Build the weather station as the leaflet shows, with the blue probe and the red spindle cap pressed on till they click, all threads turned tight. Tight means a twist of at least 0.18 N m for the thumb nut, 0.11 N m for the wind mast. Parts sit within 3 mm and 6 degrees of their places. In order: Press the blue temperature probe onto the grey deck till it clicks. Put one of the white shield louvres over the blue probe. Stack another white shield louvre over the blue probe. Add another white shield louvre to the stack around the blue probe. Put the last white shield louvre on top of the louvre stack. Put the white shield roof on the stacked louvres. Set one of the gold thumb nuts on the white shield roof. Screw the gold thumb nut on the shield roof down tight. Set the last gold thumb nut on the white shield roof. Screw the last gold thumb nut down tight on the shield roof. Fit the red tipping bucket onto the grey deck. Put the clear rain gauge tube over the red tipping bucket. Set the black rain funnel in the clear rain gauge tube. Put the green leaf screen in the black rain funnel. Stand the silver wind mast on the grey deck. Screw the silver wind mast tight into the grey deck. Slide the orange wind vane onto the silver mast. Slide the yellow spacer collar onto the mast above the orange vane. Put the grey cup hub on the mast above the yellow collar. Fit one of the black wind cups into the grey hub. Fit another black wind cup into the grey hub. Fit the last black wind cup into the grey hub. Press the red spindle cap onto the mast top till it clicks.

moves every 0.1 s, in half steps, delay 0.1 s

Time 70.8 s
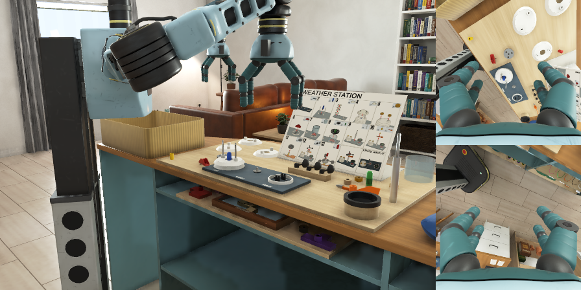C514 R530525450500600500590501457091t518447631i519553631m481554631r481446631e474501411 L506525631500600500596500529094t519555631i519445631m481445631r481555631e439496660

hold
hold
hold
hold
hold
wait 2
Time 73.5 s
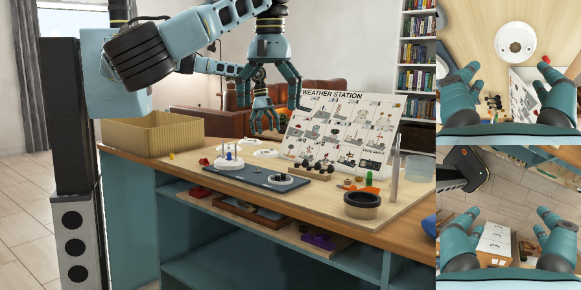C514 R529525449500600500590500456091t518447631i519553631m481554631r481446631e471501410 L553579633513598483574502567091t519554631i519447631m481447631r481553631e470510649

hold
L501510502
hold
hold
hold
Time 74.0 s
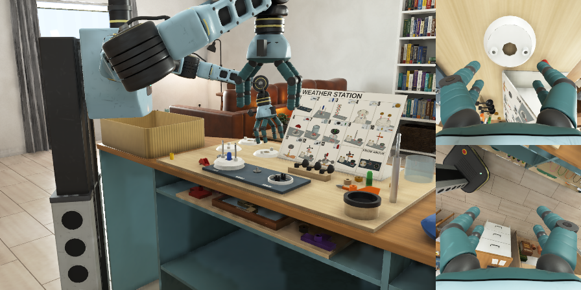C514 R529525449500600500590500456091t518447631i519553631m481554631r481446631e471501410 L556586634516597482571501570091t519554631i519447631m481447631r481553631e473513647

hold
hold
L498498501
hold
L498498501
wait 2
L497522500
L497546500
L497562500
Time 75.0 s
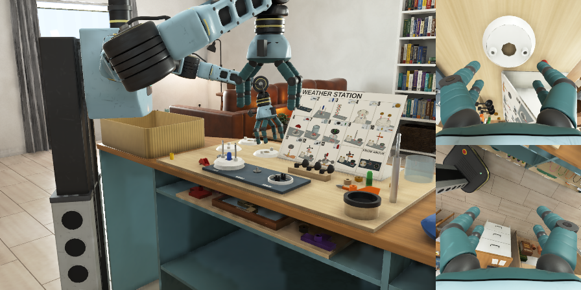C514 R529525449499600500590500456091t518447631i519553631m481554631r481446631e471501410 L556587634517597483571500570091t519554631i519447631m481447631r481553631e473513646

L497560500
L497542500
L497524500
hold
hold
